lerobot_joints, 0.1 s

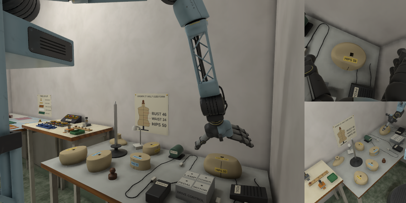R joints 60 72 2 92 -52 -28 84, 564 -633 151, 60 -25 -76, -8 -96 26, 152, tips 0 -119 156, 30 119 160, 0 119 160, -30 119 160. Torso joints 760. Camera -273 -475 415, 97 23 -6, 23 -97 0
{"j1.pos": 60.2, "j2.pos": 72.0, "j3.pos": 1.7, "j4.pos": 92.0, "j5.pos": -51.8, "j6.pos": -27.6, "j7.pos": 84.2, "grip.pos": 100, "thumb_x.pos": 0.0, "thumb_y.pos": -119.5, "thumb_z.pos": 156.1, "index_x.pos": 30.3, "index_y.pos": 118.8, "index_z.pos": 160.1, "middle_x.pos": 0.0, "middle_y.pos": 118.8, "middle_z.pos": 160.1, "ring_x.pos": -30.3, "ring_y.pos": 118.8, "ring_z.pos": 160.1, "t1.pos": 760.0}

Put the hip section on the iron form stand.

{"j1.pos": 60.7, "j2.pos": 72.8, "j3.pos": 1.9, "j4.pos": 91.2, "j5.pos": -52.1, "j6.pos": -29.0, "j7.pos": 89.8, "grip.pos": 100, "thumb_x.pos": 0.0, "thumb_y.pos": -119.8, "thumb_z.pos": 156.7, "index_x.pos": 30.3, "index_y.pos": 119.0, "index_z.pos": 160.3, "middle_x.pos": 0.0, "middle_y.pos": 119.0, "middle_z.pos": 160.3, "ring_x.pos": -30.3, "ring_y.pos": 119.0, "ring_z.pos": 160.3, "t1.pos": 758.9}
